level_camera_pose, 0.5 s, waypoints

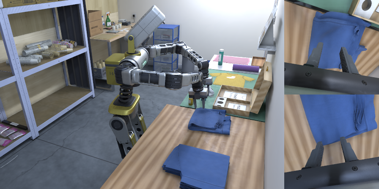R 344 738 1334, 16 99 4, 91 -13 -38, 40. L 413 738 1503, 8 99 -15, 93 -13 -35, 40. Base. Camera 893, -1 44 90, 100 3 0
R586685584516599504591487462040 L603684626508599485593487465040 B500500500

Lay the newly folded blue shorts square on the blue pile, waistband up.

R582685585515599505592488462040 L599685627507599486593489465040
